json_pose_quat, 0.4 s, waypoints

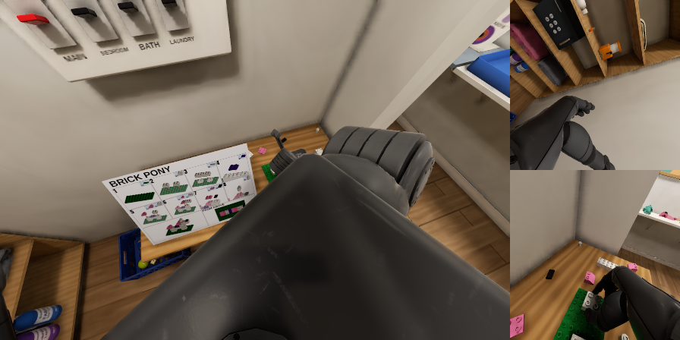R 206 -424 808, 35 -14 -92, -38 -92 0, 15, tips 15 26 124, 15 66 125, 7 45 63, -10 43 56, -22 42 50. L 532 357 1129, 97 -21 14, -25 -88 40, 96, tips 15 12 123, 21 -106 124, 4 -106 125, -13 -107 122, -28 -104 102. Base. Head -44 62. Camera 36 -44 1437, 34 -33 -88, -69 -72 0
{"right": {"position": [0.206, -0.424, 0.808], "rotation": [0.036, 0.962, -0.191, 0.190], "gripper": 0.015, "thumb": [0.015, 0.026, 0.124], "index": [0.015, 0.066, 0.125], "middle": [0.007, 0.045, 0.063], "ring": [-0.010, 0.043, 0.056], "little": [-0.022, 0.042, 0.050]}, "left": {"position": [0.532, 0.357, 1.129], "rotation": [0.232, 0.654, 0.066, 0.717], "gripper": 0.096, "thumb": [0.015, 0.012, 0.123], "index": [0.021, -0.106, 0.124], "middle": [0.004, -0.106, 0.125], "ring": [-0.013, -0.107, 0.122], "little": [-0.028, -0.104, 0.102]}, "base": [0.000, 0.000, 0.000], "head": [-0.768, 1.081]}

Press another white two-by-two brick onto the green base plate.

{"right": {"position": [0.205, -0.424, 0.797], "gripper": 0.000, "thumb": [0.017, 0.050, 0.116], "index": [0.018, 0.043, 0.117], "middle": [0.007, 0.044, 0.063], "little": [-0.021, 0.042, 0.050]}, "left": {"position": [0.533, 0.357, 1.128], "rotation": [0.232, 0.655, 0.066, 0.716]}, "head": [-0.766, 1.080]}
